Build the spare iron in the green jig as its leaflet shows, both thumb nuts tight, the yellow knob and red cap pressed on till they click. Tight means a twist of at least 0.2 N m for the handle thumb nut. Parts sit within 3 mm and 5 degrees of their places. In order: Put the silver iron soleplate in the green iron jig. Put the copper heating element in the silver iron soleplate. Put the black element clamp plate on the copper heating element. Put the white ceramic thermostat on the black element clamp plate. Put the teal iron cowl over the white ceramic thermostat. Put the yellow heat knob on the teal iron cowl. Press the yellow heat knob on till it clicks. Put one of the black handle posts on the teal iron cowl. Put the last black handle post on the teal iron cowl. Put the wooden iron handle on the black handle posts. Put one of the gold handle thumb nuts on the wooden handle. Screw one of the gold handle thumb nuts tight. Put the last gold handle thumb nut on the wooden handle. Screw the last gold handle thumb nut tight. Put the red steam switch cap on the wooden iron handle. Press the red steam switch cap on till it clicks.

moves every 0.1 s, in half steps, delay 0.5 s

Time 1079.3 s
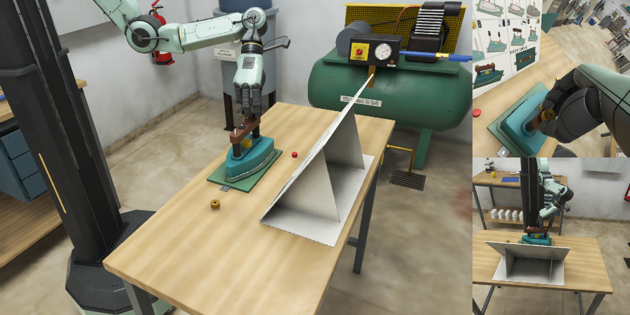C532 R506610494500600500477500403018t519537649i531574649m507574649r486552567e424556529

R500500500500430497500m500500501r500499506
R500500500500434497500r500499506
R500498500501436498500r500499507
R500498500501438498500i499501500m501501500r500499506
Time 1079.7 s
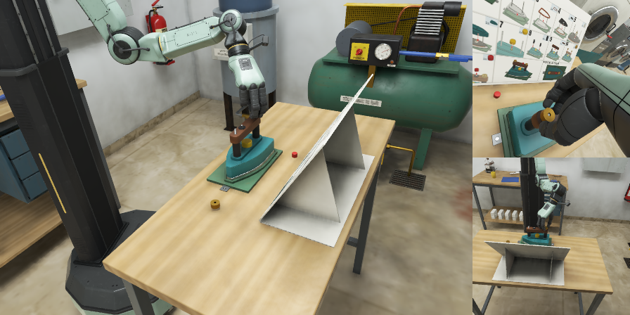C532 R506610494499600500526500404024t520534648i531577649m508577649r486552567e409564529

R502500501501438498500r500498505
R502500501501438498500r500499503
R501498498501440498500r500499502
R501498498501438498500r500500501
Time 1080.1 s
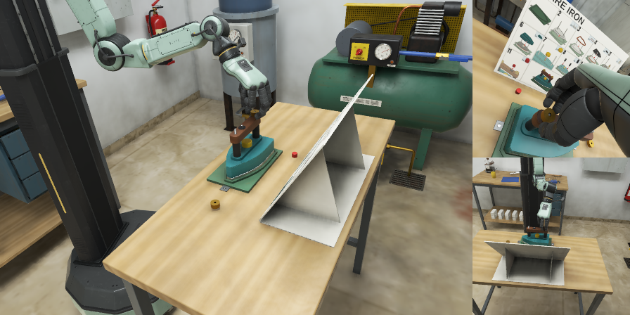C532 R506610494499600500576500436027t520532648i531579649m508579650r487550573e398568527

R501498498501438498500
R500500500500436500500
R500498500500432500500
R500498500503430500500
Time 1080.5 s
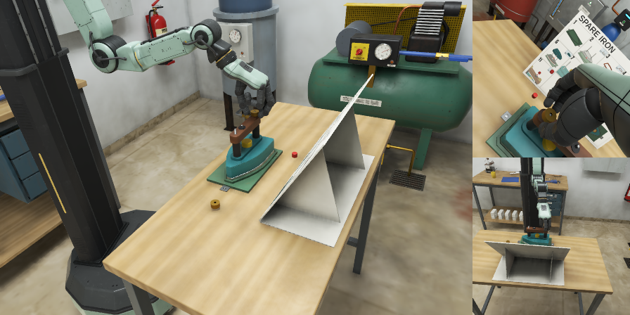C532 R506611494499600500596501472028t520532648i530580650m509580650r487548579e395569524

R501498498502426501500
R501500498502422501500
R503500500502420501500
R501498498502420501500
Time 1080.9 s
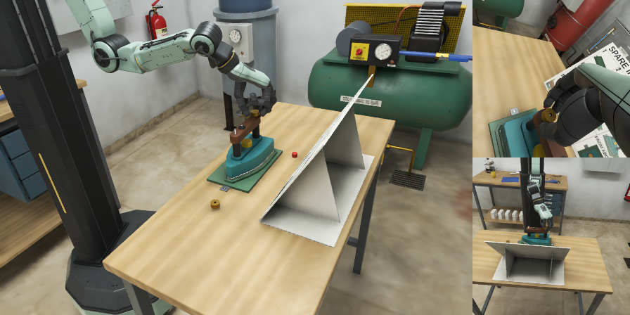C532 R506611494500600499597500525028t520532648i530580650m509580650r487548580e399567518

R500496500502418501500m500499500
R500496500502420501500t500504500i500497500m500495500
R502498501500426503500
R500498503500440503500i500497500m500495500
